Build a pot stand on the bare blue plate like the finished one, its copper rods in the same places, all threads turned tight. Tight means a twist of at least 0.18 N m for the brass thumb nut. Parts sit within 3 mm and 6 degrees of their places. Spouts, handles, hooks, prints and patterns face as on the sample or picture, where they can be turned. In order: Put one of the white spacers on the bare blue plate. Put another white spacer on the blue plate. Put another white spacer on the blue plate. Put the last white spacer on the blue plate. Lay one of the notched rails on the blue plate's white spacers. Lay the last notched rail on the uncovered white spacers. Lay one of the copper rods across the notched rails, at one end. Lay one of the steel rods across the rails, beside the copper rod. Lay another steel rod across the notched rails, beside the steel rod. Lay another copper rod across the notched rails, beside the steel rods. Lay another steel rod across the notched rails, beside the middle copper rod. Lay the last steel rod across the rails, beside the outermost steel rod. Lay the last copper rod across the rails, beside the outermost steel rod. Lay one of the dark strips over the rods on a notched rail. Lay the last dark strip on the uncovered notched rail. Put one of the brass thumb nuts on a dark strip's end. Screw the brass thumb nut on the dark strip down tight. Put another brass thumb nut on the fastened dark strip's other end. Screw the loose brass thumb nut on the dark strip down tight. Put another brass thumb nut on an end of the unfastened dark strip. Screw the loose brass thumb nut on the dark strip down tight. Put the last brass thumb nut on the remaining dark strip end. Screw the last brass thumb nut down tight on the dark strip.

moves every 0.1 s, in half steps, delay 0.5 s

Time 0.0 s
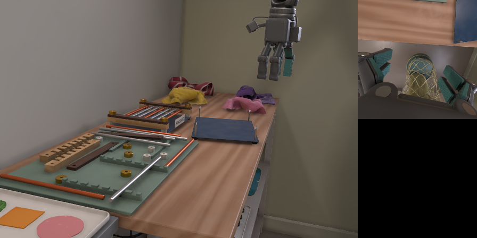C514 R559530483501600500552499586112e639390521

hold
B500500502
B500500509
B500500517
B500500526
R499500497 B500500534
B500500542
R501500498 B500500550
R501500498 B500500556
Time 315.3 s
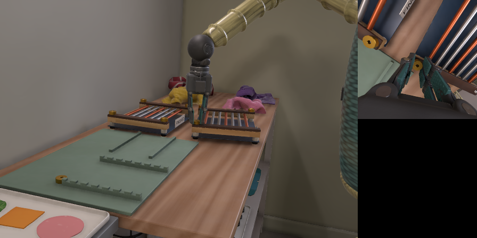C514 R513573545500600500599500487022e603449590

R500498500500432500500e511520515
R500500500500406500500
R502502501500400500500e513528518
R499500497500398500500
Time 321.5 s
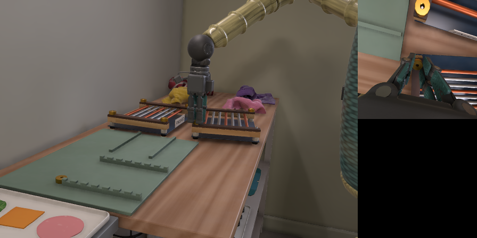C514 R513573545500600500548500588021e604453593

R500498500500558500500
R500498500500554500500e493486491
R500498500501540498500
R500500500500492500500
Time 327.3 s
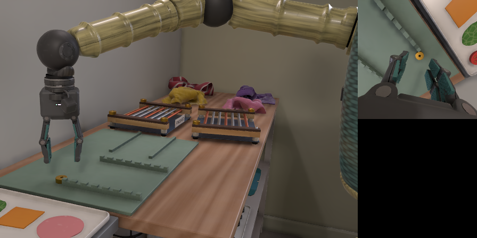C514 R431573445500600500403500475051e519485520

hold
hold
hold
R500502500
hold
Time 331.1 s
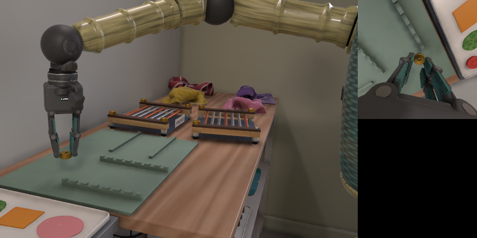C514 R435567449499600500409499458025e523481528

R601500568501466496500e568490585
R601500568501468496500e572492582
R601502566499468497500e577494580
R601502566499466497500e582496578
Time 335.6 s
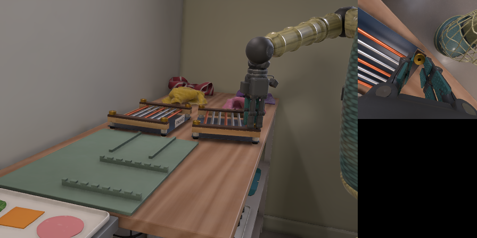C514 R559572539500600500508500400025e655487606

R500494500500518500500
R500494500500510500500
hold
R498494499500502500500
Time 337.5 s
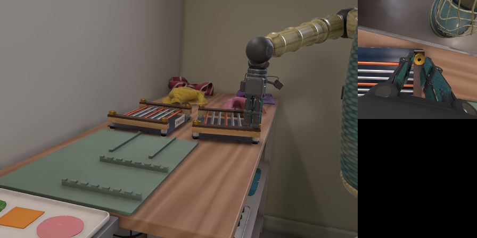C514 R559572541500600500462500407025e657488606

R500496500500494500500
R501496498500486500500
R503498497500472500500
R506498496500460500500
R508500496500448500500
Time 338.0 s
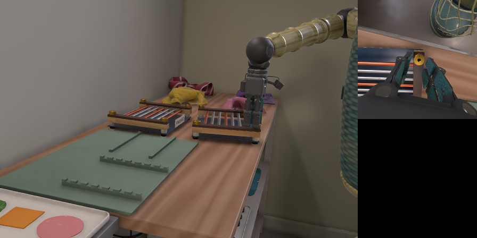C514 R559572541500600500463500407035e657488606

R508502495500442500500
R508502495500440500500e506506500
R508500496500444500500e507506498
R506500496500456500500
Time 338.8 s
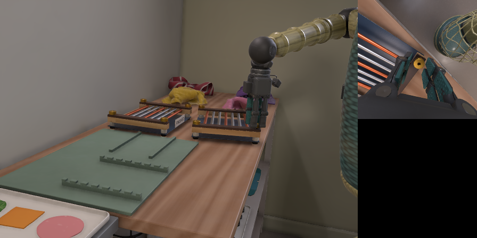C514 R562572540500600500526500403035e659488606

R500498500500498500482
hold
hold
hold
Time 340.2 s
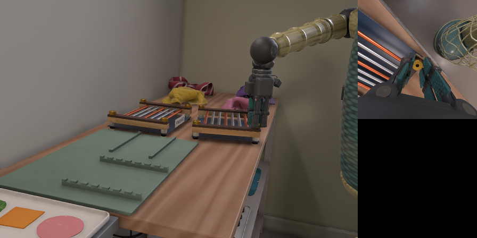C514 R563572539500600500504500400022e659489606

R499500497501598498500
R499500497501600498500
R499500497501600498500e497502501
R499500497501598498500
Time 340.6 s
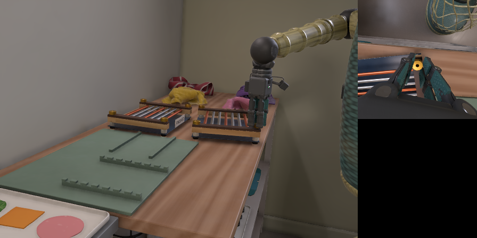C514 R563572539500600500434500425021e660489606

R499500497501598498500
R499500497501598498500e496504500
R499500497501600498500
R499500497501600498500
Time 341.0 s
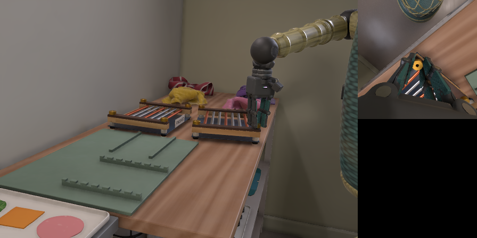C514 R563572539500600500400500490021e660490606

R499500497501598498500
R498500499499598497500e497502501
R498500499498600499500
R498500499500600500500
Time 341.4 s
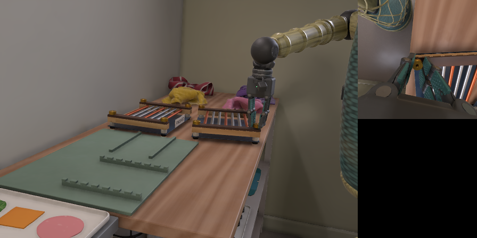C514 R563572539499600500421499561021e660490606

R498500499500598500500e502508501
R498500499500598500500
R498500499500600500500
R498500499500600500500
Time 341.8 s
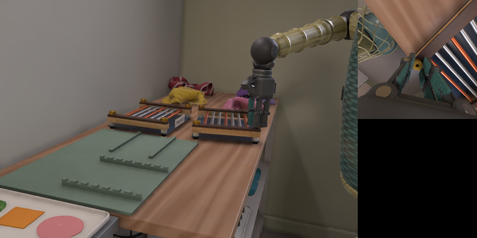C514 R563572539500600500484500599021e660490606

R498500499500598500500e502506501
R498500499501598498500
R498500499501600498500
R498500499500600500500
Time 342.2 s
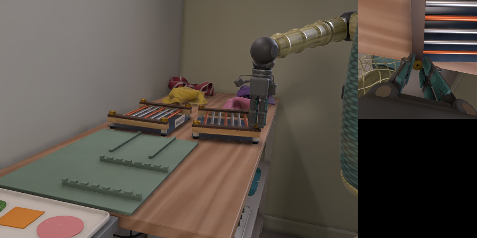C514 R563572539500600500556500583021e660491606

R498500499501600498500e498504499
R498500499501600498500
R498500499500586500510
R498500499500548500500
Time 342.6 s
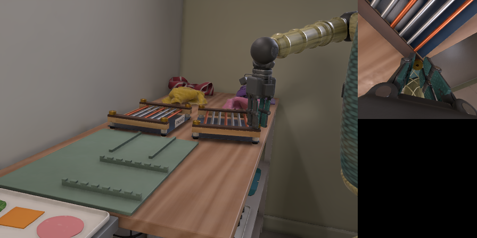C514 R563572539500600500598500522021e660491606

R498500499500502500500
R501500498500450500500e500506500
R501500498500414500500
R500500500500402500500
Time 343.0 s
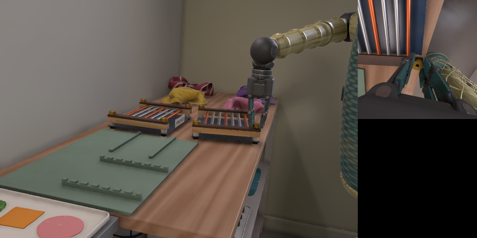C514 R563572539500600500586500450021e660492606

R500498500500400500500
R501498498500400500500e500502500
R501500498500400500500
R500500500500400500500
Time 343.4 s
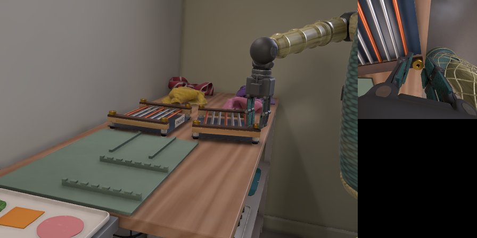C514 R563572539500600500592500461032e660492606

R498498499499400502500
R499498497500400500500e502502501
R501500498500400500500
R500500500500400500500
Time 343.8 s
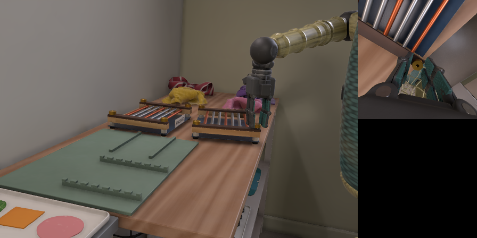C514 R563572539500600500596500526032e660491606

R500498500500400500500
R499498497500400500500e499500502
R499500497500400500500
R500500500500400500500
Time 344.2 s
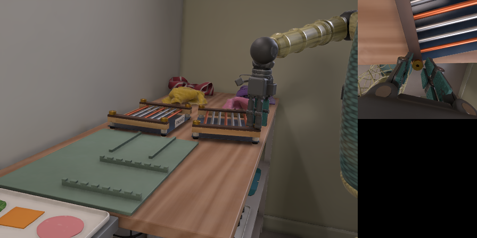C514 R563572539500600500543500590032e660491606

R500500500500400500500
R501498498500400500500e502502501
R499498497500400500500
R500500500500400500500
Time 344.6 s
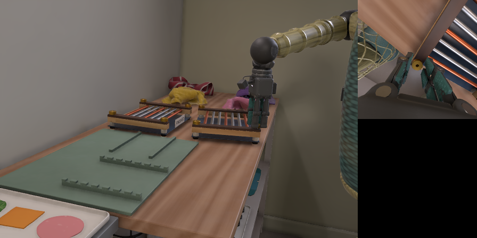C514 R563572539500600500468500595032e659490606

R500500500497400501500e503500497
R501500498498400499500
R498498499500400500500
R498498499499400502500e500500500
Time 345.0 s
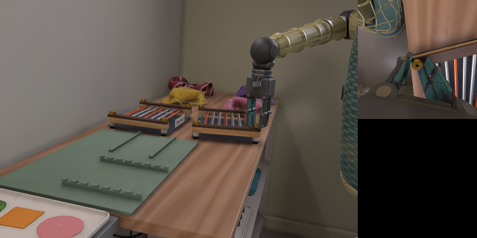C514 R563572539500600500412500547032e659490606

R501500498499400502500
R501500498500400500500e497502501
R500500500500400500500
R498500499500404500483
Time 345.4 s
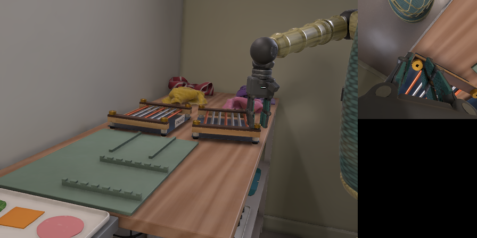C514 R563572539500600500404500472032e659489606

R501498498500438500500
R501498498500478500500
hold
hold
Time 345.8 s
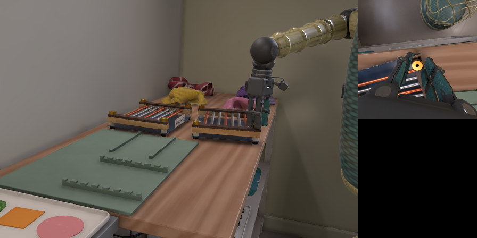C514 R563572539500600500450500413032e659489606

hold
R499498497500500500490
hold
hold
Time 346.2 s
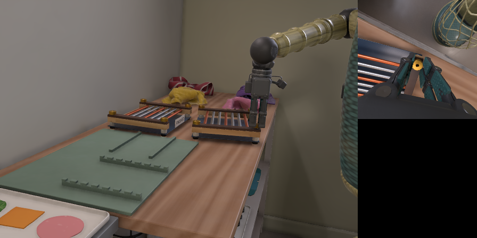C514 R563572539500600500485500401022e659488606

R501498498500544500500
R500498500500586500500e504504500
R499498497500598500500
R499498497500598500500e500504500
R499498497500600500500
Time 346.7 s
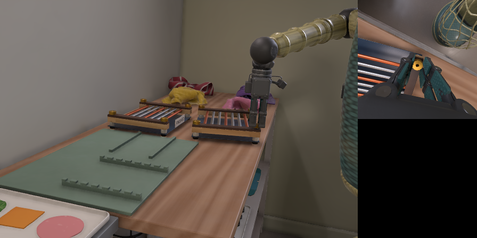C514 R563572539500600500485500401022e659488606

R499498497501600498500e498502499
R499498497501600498500
R499498497501600498500
R499498497501600498500e497504501
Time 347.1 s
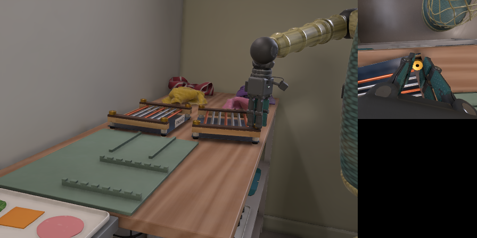C514 R563572539500600500425500434022e660489606

R499498497501600498500
R499498497501600498500
R499498497501600498500
R499498497501600498500e499504502
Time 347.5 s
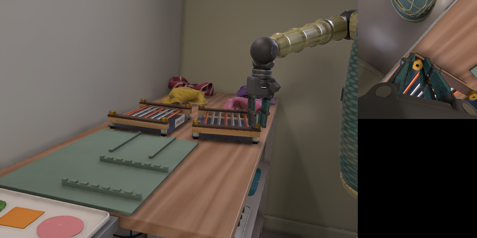C514 R563572539500600500400500504022e660489606

R499498497500600500500
R498498499500600500500
R498498499501600498500e497504501
R498498499501602498500
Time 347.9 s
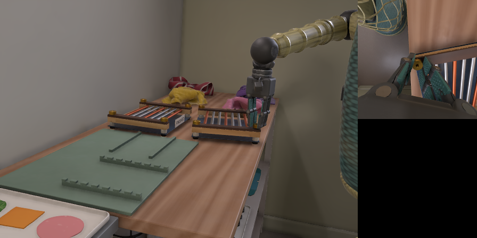C514 R563572539500600500424500565022e660490606

R498498499500600500500
R498498499500600500500
R498498499500600500500e502502501
R498498499501600498500
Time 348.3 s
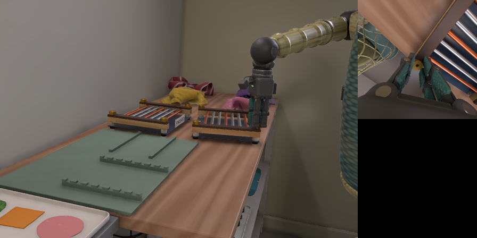C514 R563572539500600500500500600022e660491606

R498498499501600498500e497506501
R498498499501600498500
R498498499501600498500
R498498499501600498500
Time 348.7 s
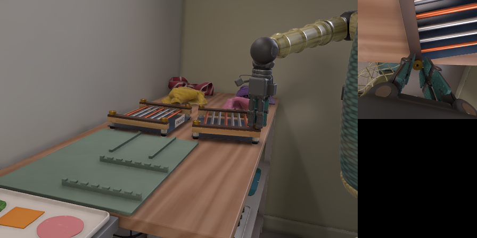C514 R563572539500600500569500572022e660491606

R498498499501600498500e498500499
R498498499501600498510
R498498499501570498500
hold
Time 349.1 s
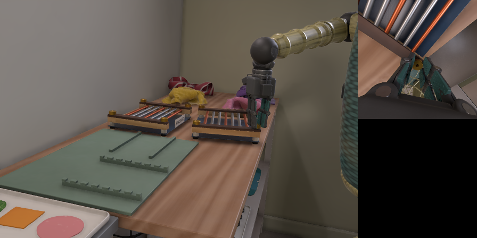C514 R563572539500600500600500504022e660492606

R501500498500476500500e500506500
R501500498500430500500
R501500498500406500500
R500500500500400500500
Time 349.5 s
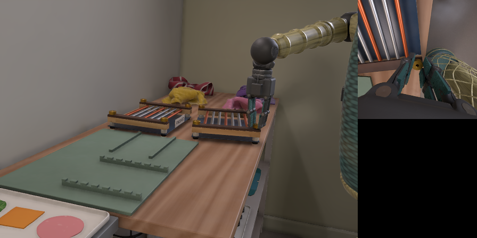C514 R562572539500600500581500441032e660491606

R500498500500398500500e502504501
R501500498500400500500
R501500498500400500500
R499500497500400500500
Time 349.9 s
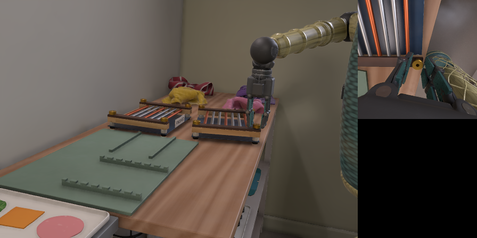C514 R562572539500600500598500479032e660491606

R498498499500400500500e500498500
R500498500500400500500
R501500498500400500500
R501500498500400500500e500502500
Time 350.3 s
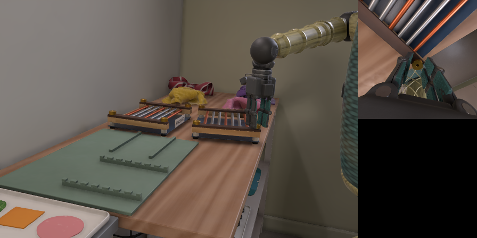C514 R563572539500600500585500553032e660491606

R500500500500400500500
R500498500500400500500
R498498499500400500500
R499500497500400500500e499500502
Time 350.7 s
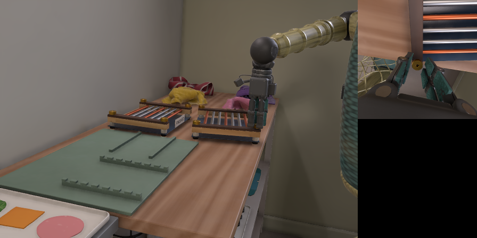C514 R563572539500600500525500597032e659490606

R501500498500400500500
R500500500500400500500
R500500500500400500500e503502499
R499498497498400499500
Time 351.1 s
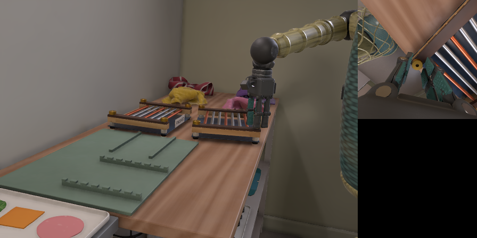C514 R563572539500600500451500587032e659490606

R501498498498400499500
R498498499499400502500e500498500
R501500498499400502500
R500500500500400500500
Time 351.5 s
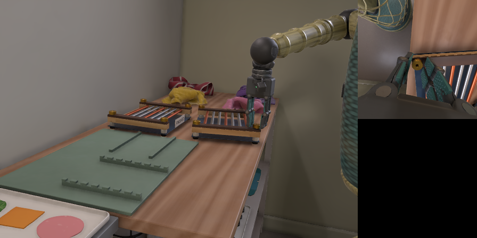C514 R562572539500600500404500529032e659490606

R500500500500400500500e498500499
R498500499500400500500
R501500498500400500500
R499498497499418502483e502502501
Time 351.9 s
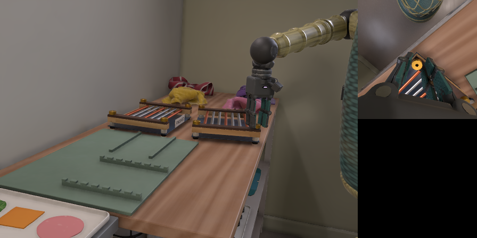C514 R563572539500600500411500455032e660489606

R499498497500458500500
R500500500500490500500
hold
hold
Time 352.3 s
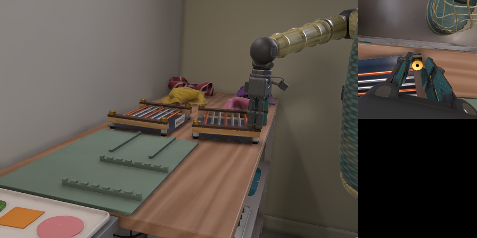C514 R563572539500600500467500406032e659488606

hold
R500500500500500500490
hold
hold
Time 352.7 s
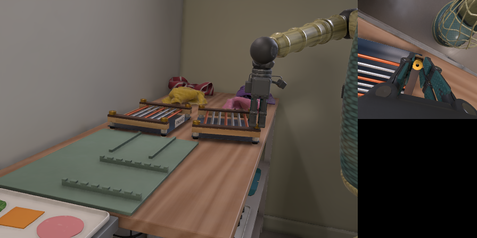C514 R563572539500600500485500401022e659489606

R500500500500544500500
R500500500500586500500
R500500500500598500500e501504498
R500500500501600498500
R500500500501600498500
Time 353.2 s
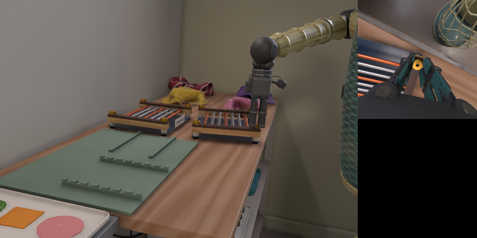C514 R563572539500600500485500401022e659489606

R498500499501600498500e497504501
R499500497501600498500
R500500500501600498500
R500500500501600498500e498502499
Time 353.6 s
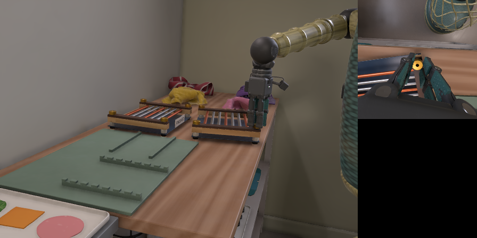C514 R563572539500600500432500427022e660489606

R498500499501600498500
R498500499501600498500
R498500499501600498500e496504500
R498500499501600498500
